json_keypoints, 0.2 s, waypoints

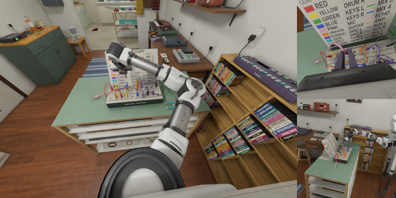R 830 79 986, 58 1 -82, 1 -100 0, 13. Base. Camera 247 -10 1356, 66 -8 -75, -12 -99 0
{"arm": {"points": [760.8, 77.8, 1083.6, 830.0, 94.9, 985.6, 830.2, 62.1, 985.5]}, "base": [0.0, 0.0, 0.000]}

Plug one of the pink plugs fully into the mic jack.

{"arm": {"points": [762.6, 50.9, 1038.6, 831.8, 61.2, 940.6, 831.9, 41.2, 940.6]}}
